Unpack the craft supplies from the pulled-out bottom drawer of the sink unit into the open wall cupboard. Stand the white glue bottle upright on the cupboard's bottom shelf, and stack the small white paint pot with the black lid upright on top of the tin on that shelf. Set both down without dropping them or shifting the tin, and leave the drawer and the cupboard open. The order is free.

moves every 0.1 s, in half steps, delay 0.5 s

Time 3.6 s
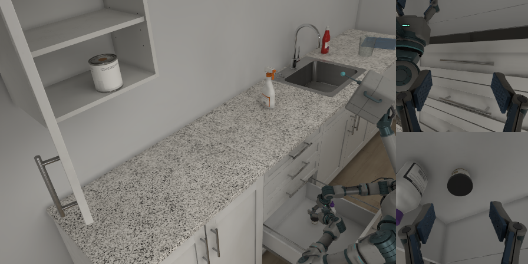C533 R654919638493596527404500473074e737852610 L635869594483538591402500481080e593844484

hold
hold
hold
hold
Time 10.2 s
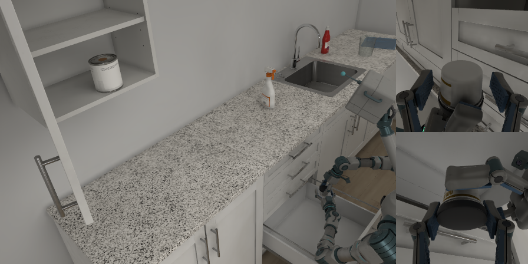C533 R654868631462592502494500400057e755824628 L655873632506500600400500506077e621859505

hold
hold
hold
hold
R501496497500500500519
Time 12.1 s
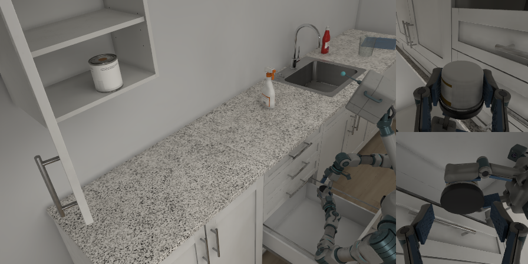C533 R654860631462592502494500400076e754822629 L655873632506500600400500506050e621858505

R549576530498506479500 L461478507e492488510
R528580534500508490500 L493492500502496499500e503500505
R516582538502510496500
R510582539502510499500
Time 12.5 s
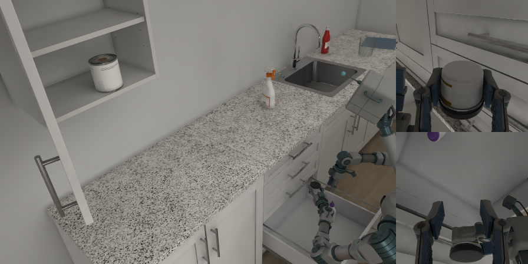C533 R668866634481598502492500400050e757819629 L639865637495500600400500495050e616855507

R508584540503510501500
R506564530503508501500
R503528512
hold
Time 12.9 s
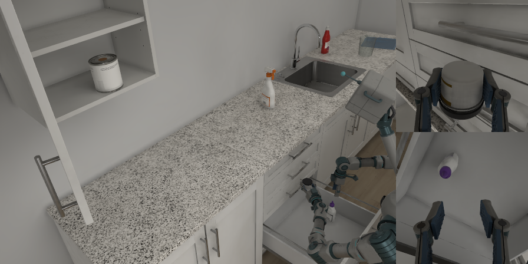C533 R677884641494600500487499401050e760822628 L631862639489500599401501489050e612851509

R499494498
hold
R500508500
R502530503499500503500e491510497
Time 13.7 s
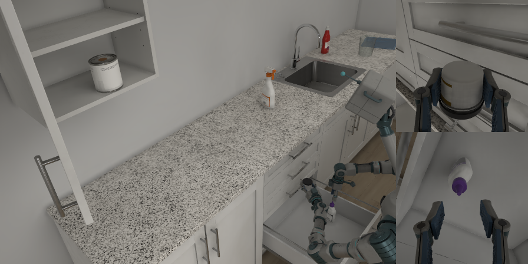C533 R679900649494600501480500402050e757829625 L631862639489500599401501489050e613851509

R501540497
R499528498
R500514500
R501504497
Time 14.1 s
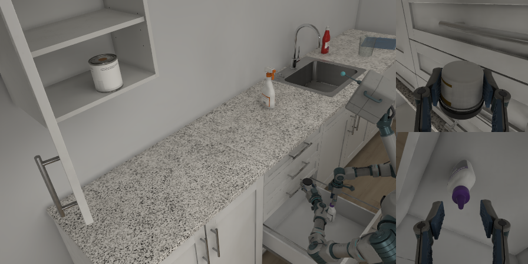C533 R679911650493600501480500402050e756832624 L631862639489500599401501489050e613851509

L501496497
hold
R502494499500500500473
hold
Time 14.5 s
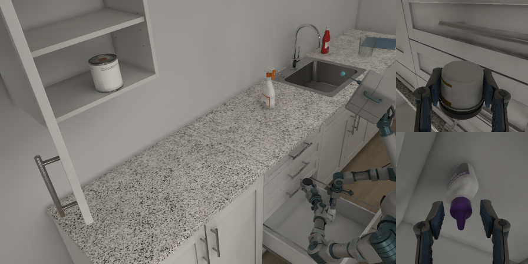C533 R678920650493600501480500402050e753836622 L631862639489500599401501489050e613851509

hold
R499496498
hold
hold
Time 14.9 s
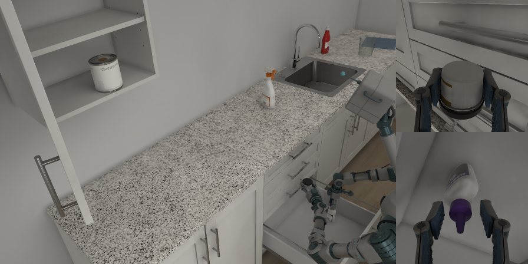C533 R679920650493600501480500402050e753836622 L631862639489500599401501489050e613851509

hold
hold
R499476498
R499456498
R501442502
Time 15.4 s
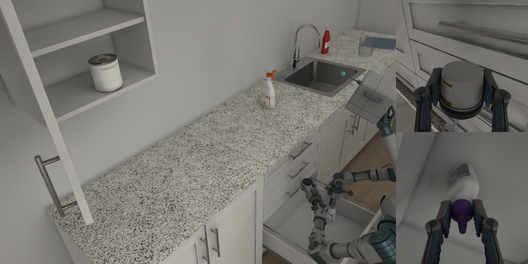C533 R679920650493600501480499402029e753836622 L631862639489500599401501489050e613851509

R501436502 L501486497
R499422506 L504450495
R498410508e507464517 L509412492501502502500e460456512
R498400508 L512394489e452442515
R500396510 L512394489500502500500e459442518
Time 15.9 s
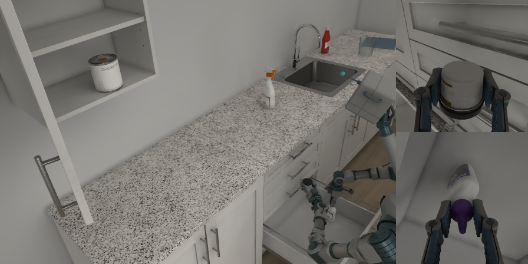C533 R679915650493600501480500402029e754835623 L631862639489500599401501489050e613851509

R499394513 L510392490e465442519
R498396511 L510394490500502500500e470440520
R498394511 L510392490e473438521
R498394511 L510392490e477438520
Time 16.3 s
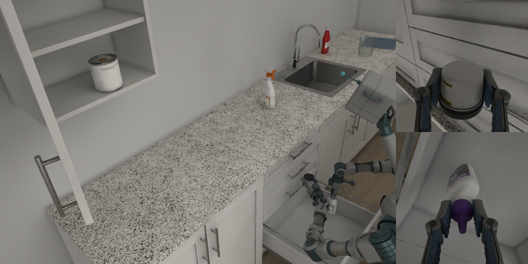C533 R679898651493600501480500402029e757828626 L632850638490500599401500490050e608846510

R501394512 L510394490500502500500e480436521
R500400510 L512400492e483438518
R498438504 L507438493e493462512
R498476501 Le501490504
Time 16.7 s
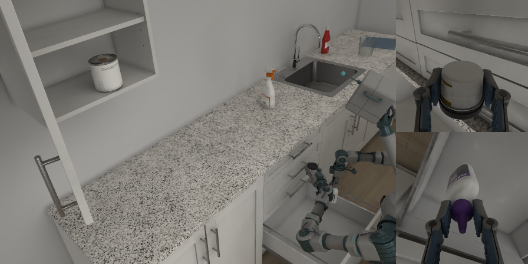C533 R678875654493600501480500402029e759819629 L634827636491500600400500491050e599833513

L499496498
hold
hold
hold
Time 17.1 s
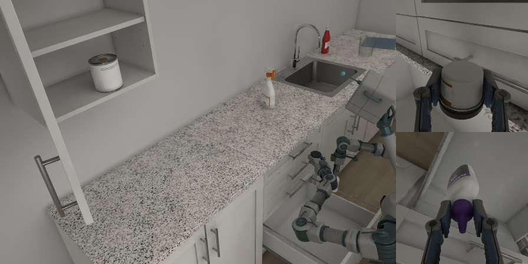C533 R678854656493600501480500402029e758812631 L637806635492500600400500492050e594818517

R499494496
L501496494
L501494494
hold
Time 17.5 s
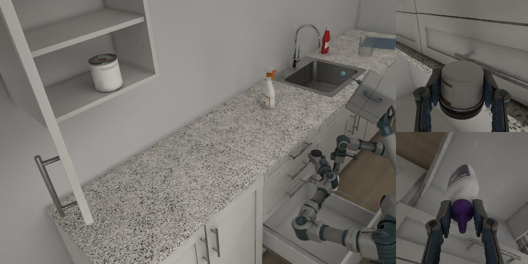C533 R678854657493600501481500402029e758811631 L637805635492500600400500492050e593817517

hold
hold
R501492497 L501494497
R501486497501500502500 L501488497e509510499
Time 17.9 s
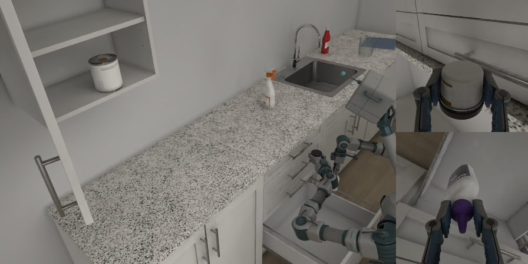C533 R678854656493600501480500402029e758811631 L637805634492500600400500492050e593817517

R501476497e492496496 L501478497503500501500e515514497
R501470497e489494495 L502470496e519510497
R501466497e488484493 L499468496e521502495
R499460498e490474492 L499462496e523490492
R501454497503500501500e490468490 L502456496501500502500e524480493
R501450497e490466490 L502452496e524476493
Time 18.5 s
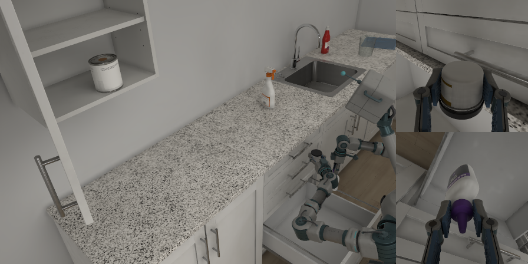C533 R678853656493600501481500402029e758811631 L637804635492501600400500492050e594817517

R501446497e489464491 L499448496e523472494
R501444497e487462492 L499444496e521468495
R501450497e489464491 L501452497e521466495
R501452497501500502500e490462490 L501456497e520464494
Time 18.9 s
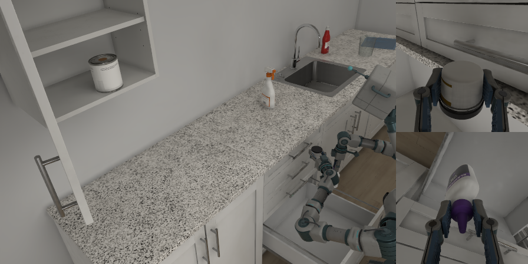C533 R678846657492600501480500402029e757806630 L637797634492499600400500492050e598817516

R501456497e490462490 L501456497e520464494
R499452498e489458491 L502452496e518462495
R501454497e489460491 L501456497e518462495
R501454497e489460491 L498458497e517462493
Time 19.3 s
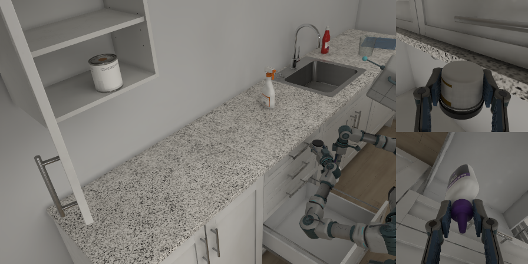C533 R678835656492600502481501402029e756798628 L637786634492499600400499492050e602810514

R501454497e489460491 L499456496e515460494
R501450497e489458491 L501454497e517460496
R501454497e489460491 L501456497e518460498
R501454497e489458491 L501454497e517458496
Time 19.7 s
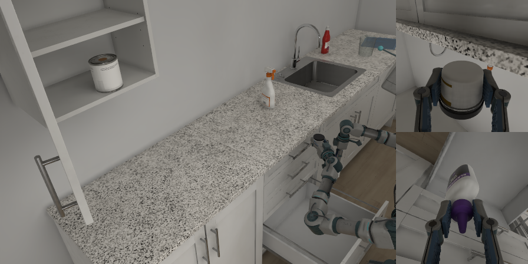C533 R678826657492600503481501402029e756789626 L637776634492499600400499492050e606801512

R501452497e489458491 L499452496e515458497
R501452497e487458492 L499454496e515458497
R499456496e489460491 L501460497e515460497
R499456496e489460491 L501460497e515460497
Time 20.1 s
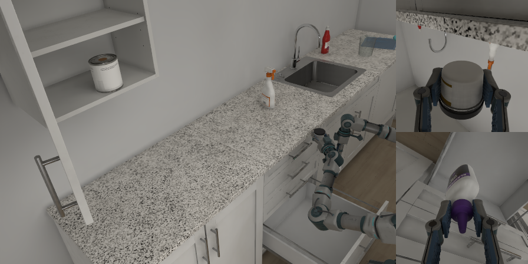C533 R678816657492600502481501402029e755779624 L637767634492499600400499492050e609793511

R502454496e488458493 L499456496e513460498
R501452497500500500500e488458493 L499454496e514460500
R501456497e487460492 L501456497e514460500
R501458497e487460492 L501460497e514460500
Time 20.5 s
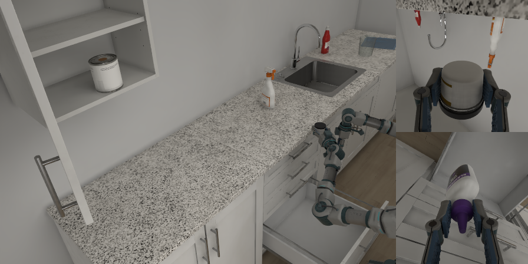C533 R678807657492600502481501402029e754770622 L637758634492499600400499492050e612783509

R501454497e488458493 L501456497e513458501
R502454496e488460493 L499456496e513460501
R501454494e488460493 L499456496e513458501
R499456496e488458493 L499458496e513458501
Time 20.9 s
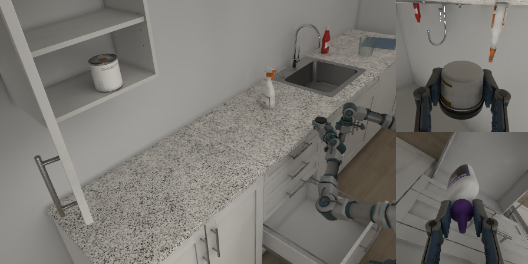C533 R678798657492600502481501402029e753761620 L637749634492499600400499492050e615775508

R501454497500500500500e487458495 L499458496e513458501
R501454497e487460495 L499456496e513460501
R501454497e488458493 L501456497499500498500e512458504
R501456494e488460493 L501458497e512458504
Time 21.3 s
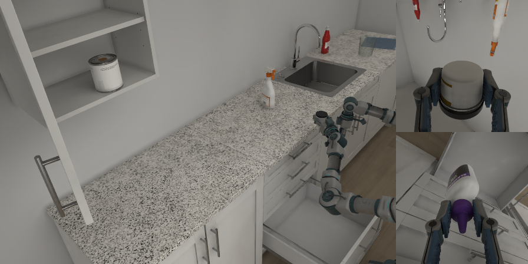C533 R678790657492600502481500402029e753752618 L637741634492499600400499492050e618766507

R501454494e488460493 L501454497e512458504
R501452497e487456495 L499454496e512458504
R501450497e487456495 L499454496e511458502
R501452494e488458496 L499454496e512458504
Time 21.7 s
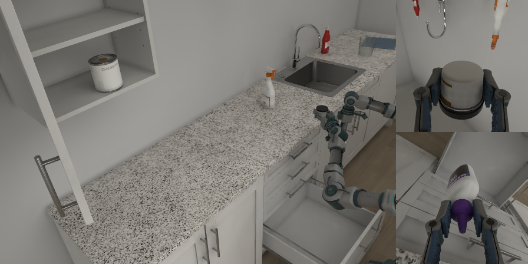C533 R678781657492600502481500402029e752743617 L637732634492499600400499492050e620757507

R502454496e488458496 L499454496e512460504
R501452497499500498500e488458496 L499454496e512460504
R499454496e485460496 L501456497e512462504
R499458496e489464495 L501460497e512464504
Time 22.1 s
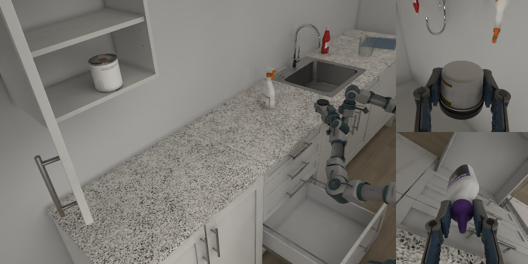C533 R678772657492600502481500402029e751734615 L637723635492500600400500492050e622748506

R502464496e492466496 L501466494e514468503
R502468496e492470496 L501470494e514472503
R499474496e491480497 L499476496e512480504
R499482496e491490497 L499484496e512490507
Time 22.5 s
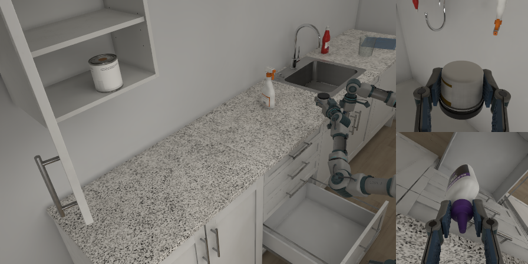C533 R678763657492600501481500402029e750724615 L637713635492500600400500492050e624740506

R501488497e491498497 Le509496506
hold
hold
hold
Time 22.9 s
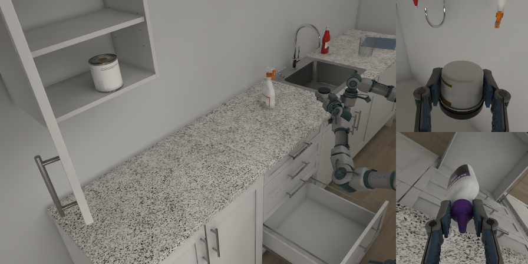C533 R678756657493600501481500402029e749717614 L637706635492500600400500492050e626733506

E505490
E517464
E532432
E545407
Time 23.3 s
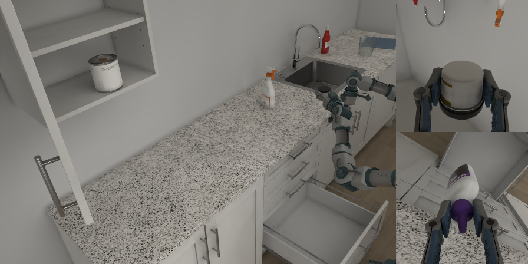C533 R678754657493600501481500402029e749716613 L637705635492500600400500492050e628733506

E548400
E541414
E526445
R500494496
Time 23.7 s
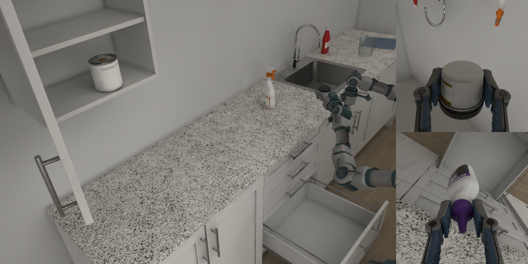C533 R678754657493600501481500402029e749716613 L637705635492500600400500492050e628733506

hold
hold
hold
hold
